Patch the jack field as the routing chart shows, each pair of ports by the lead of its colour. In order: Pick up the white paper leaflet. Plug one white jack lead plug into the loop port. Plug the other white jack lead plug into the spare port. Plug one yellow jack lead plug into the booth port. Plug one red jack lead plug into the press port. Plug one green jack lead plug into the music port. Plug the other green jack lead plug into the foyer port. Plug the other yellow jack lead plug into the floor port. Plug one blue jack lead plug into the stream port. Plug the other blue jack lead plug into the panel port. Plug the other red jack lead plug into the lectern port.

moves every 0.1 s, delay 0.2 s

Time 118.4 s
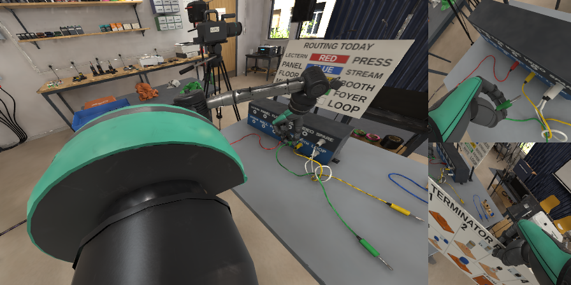C539 R655528204494600497541505591000t515540625i521553626m505551623r488548622l473549608e577503153 L561587360520594472541466415009t515466624i523442625m507441625r490458556l478458551e477547357 E569537

L494513520511494507500
L501515510510498506500
L502511503506499504500
hold
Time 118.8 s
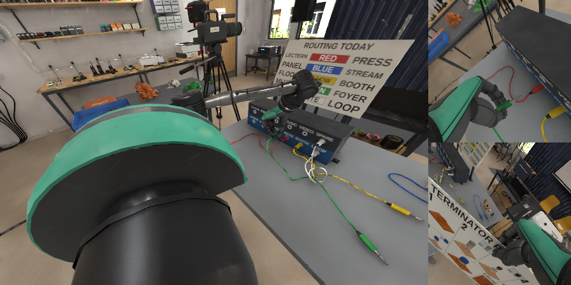C539 R655529204494600497541505591000t515540625i521553626m505551623r488548622l473549608e577503153 L556591373514598489556483419009t515466624i523442625m507441625r490458556l478458551e479549357 E569537

hold
hold
hold
L504500503e505498500
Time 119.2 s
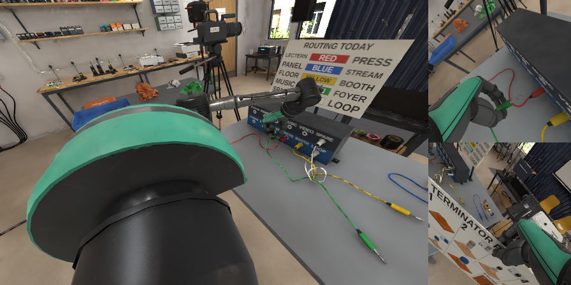C539 R655528204494600497541505591000t515540625i521553626m505551623r488548622l473549608e577503153 L556593373512599493557488419009t515466624i523442625m507441625r490458556l478458551e480550356 E569537

L509500507
L515499511500499500500
L517500513500498500500
L518499514500498500500
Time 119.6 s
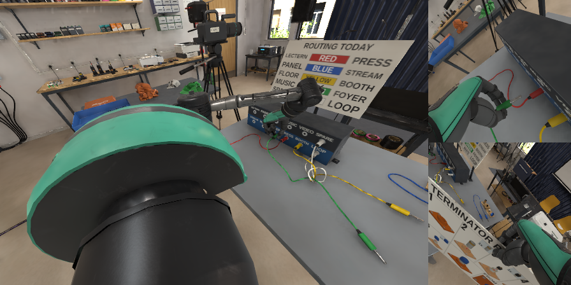C539 R655529205494600497541505591000t515540625i521553626m505551623r488548622l473549608e577503153 L559593375511599493557488419009t515466624i523442625m507441625r490458556l478458551e484550356 E569537

L516500512t503480493m499511495r500499499
L512499509
L507500506
L506499505
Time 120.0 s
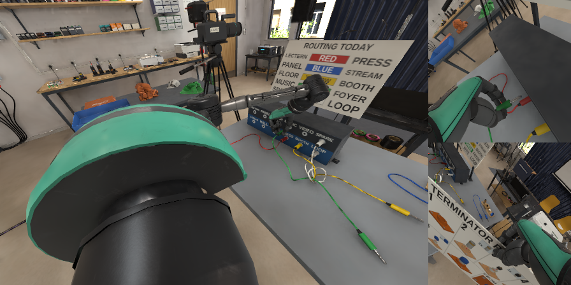C539 R655529204494600497541505591000t515540625i521553626m505551623r488548622l473549608e577503153 L566593380511599493559488420009t515466624i523442625m507441625r490457556l478458551e491552355 E569537

L505499504
L504499502
L501500501
hold
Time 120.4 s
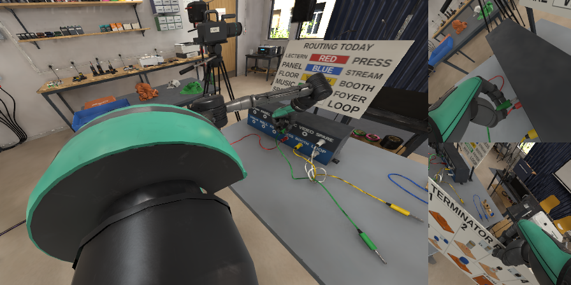C539 R655529204494600497541505591000t515540625i521553626m505551623r488548622l473549608e577503153 L568593382511599493559488420009t515466624i523442625m506442625r490457556l478458551e494552355 E569537

hold
hold
hold
hold
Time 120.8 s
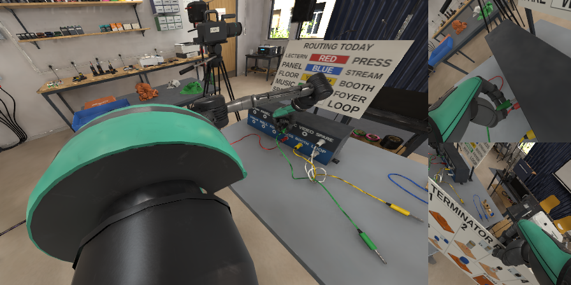C539 R655529204494600497541505591000t515540625i521553626m505551623r488548622l473549608e577503153 L569593382511599493559488420009t515466624i523442625m506442625r490457556l478458551e494552355 E569537

L499499500
hold
hold
L499500500
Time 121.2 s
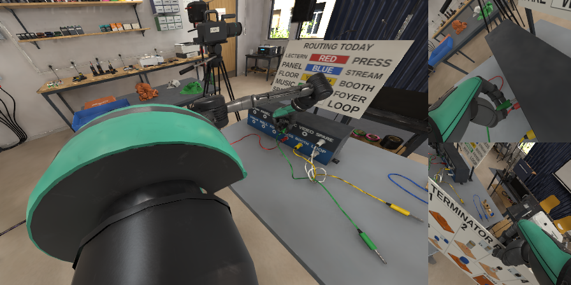C539 R655529204494600497541505591000t515540625i521553626m505551623r488548622l473549608e577503153 L568593382511599493559488420009t515466624i523442625m506442625r490457556l478458551e493552355 E569537

hold
hold
L501499502
Rt500532484i497477489r501494497 L504500503500499500500
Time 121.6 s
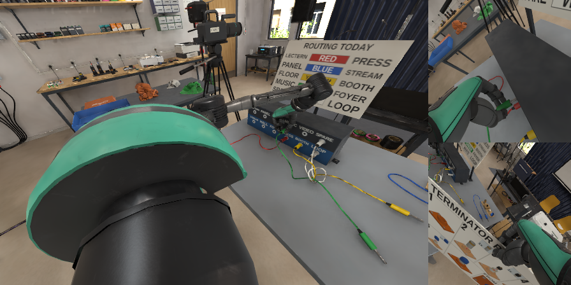C539 R655529204494600497541505591000t515540625i521553626m505551623r488548622l473549608e577503153 L568593382511599493559488420009t515466624i523442625m506442625r490457556l478458551e493552355 E569537

L505500504
L506500504500498500500
Rt500533483i496479490 L506499505
L507499505
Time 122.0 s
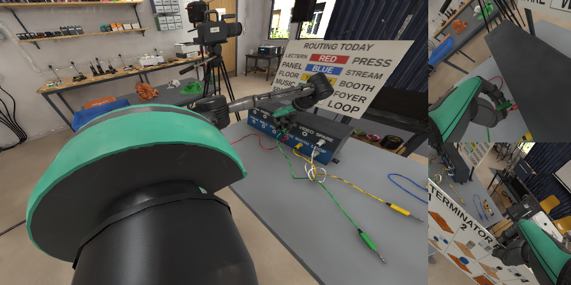C539 R655529204494600497541505591000t516540625i523552626m505551623r487548622l473549608e577503153 L570593384511599493560488421009t514466624i523442625m506442625r490457556l478458551e496552354 E569537

hold
hold
hold
L500500500t502489496i499505498m500506497
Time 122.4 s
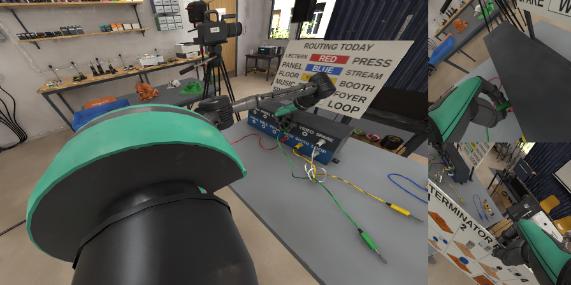C539 R655529204494600497541505591000t516540625i523552626m505551623r487548622l473549608e577503153 L571593385511599493561488421009t514466624i523442625m506442625r490457556l478458551e498552354 E569537

L497500498t500499500i500501500m500501500
L494500495500499500500t500501500i500499500m500499500
L490499492500497500500t499501500i500498500m500498500
L486499489500496500500t499501500i500498500m500498500
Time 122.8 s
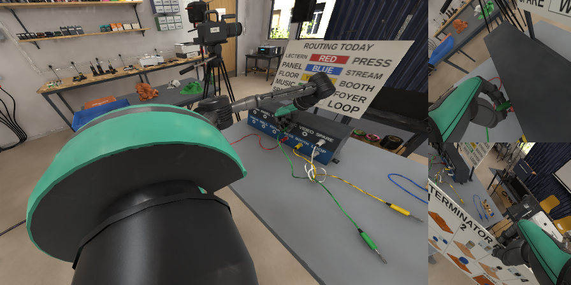C539 R655529204494600497541505591000t516540625i523552626m505551623r487548622l473549608e577503153 L570593384511599493561488421012t515468625i523441626m507441626r490457556l478458551e496552354 E569537

L485498489500497500500t499502500i500498500m500498500
L488499491500498500500t500504500i500495500m500495500r500501502l500501501
L492500495500498500500t501503500r500502506l501502505
Lr500501505l500501504
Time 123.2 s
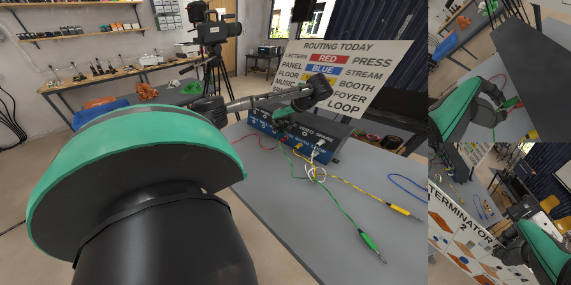C539 R655529204494600497541505591000t516540625i523552626m505551623r487548622l473549608e577503153 L566593380512599494564488424016t514469625i523438626m507438626r490457556l478458551e491553355 E569537

L499499500r500501503l500501503
Lr500500502l500500502
hold
Lr500500502l500500502
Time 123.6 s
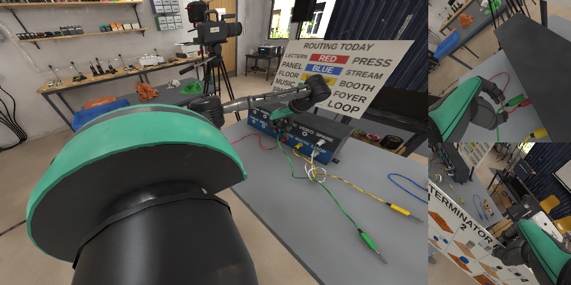C539 R655529204494600497541505591000t516540625i523552626m505551623r487548622l473549608e577503153 L564593379512599494565488425022t515472625i523435626m507434626r490459561l478460555e491553355 E569537

L500500500500497500500t500494500i500506500m500506500r500501504l501501503e501494501
L500501500500492500500e504490501
L500501500500488500500t500494500i500506500m500506500e507487501
L500501500500486500500t500494500i500506500m500506500e508485501
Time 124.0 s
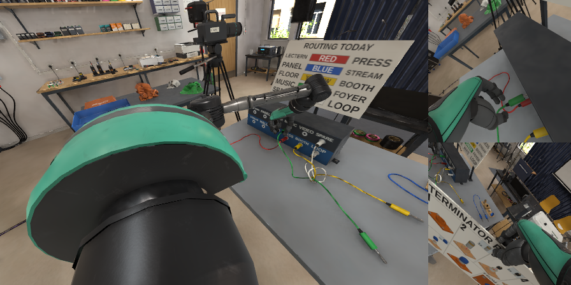C539 R655529204494600497541505591000t516540625i523552626m505551623r487548622l473549608e577503153 L564593379512599495567488427017t515469625i523437626m507437626r490460565l479461559e491551355 E569537

L499500501500488500500t500495500i500506500m500506500
L499499501t500494500i500507500m500506500
L501499500t500494499i500507499m500506499
L502499502t500492499i500507499m500507499
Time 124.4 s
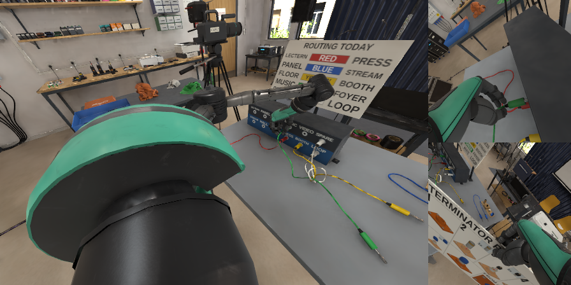C539 R655529204494600497541505591000t516540625i523552626m505551623r487548622l473549608e577503153 L564593380513599497579488439004t515463625i524445626m507444626r490460566l479461559e494547355 E569537

Ri496478489r502493496 L504499503t500493499i500502499m499508499
L507500504t501492498i499505499m499504498
L509500504t502483494i497510497m499508495r500500498l500499498
L510500506t503476491i496514495m499511493r500500497l500500497
